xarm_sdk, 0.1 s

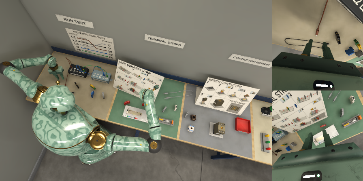R 489 -293 314, 36 13 -93, 3 -99 -13, 34. L 255 462 120, -16 -22 -96, 60 -80 8, 34. Base. Camera 44 -457 1415, 36 21 -91, 58 -82 4
right.set_servo_cartesian([489.4, -292.7, 313.6, -172.1, -20.9, -1.0])
right.set_gripper_position(262)
left.set_servo_cartesian([255.0, 461.9, 120.3, 175.3, 15.0, 35.6])
left.set_gripper_position(263)
base.move(0.0, 0.0, 0.0)

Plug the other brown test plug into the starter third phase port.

right.set_servo_cartesian([489.2, -292.7, 313.7, -172.1, -20.9, -1.0])
left.set_servo_cartesian([249.4, 453.6, 81.1, 178.8, 26.6, 40.4])
